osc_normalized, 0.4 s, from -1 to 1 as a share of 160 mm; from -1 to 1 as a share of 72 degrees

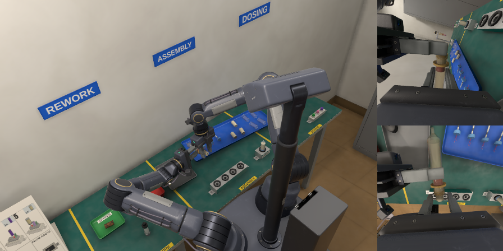R 413 -70 966, -16 -2 -99, 13 -99 0, 36. L 472 -63 951, 13 -99 -1, -16 -1 -99, 24. Base. Camera -320 489 1985, 62 -41 -67, -62 -78 -10

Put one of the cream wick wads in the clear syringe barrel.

[-0.042, -0.017, 0.093, 0.000, 0.000, 0.000, 0.34, 0.000, 0.000, 0.000, 0.000, 0.000, 0.000, 0.70, 0.000, 0.000, 0.000]
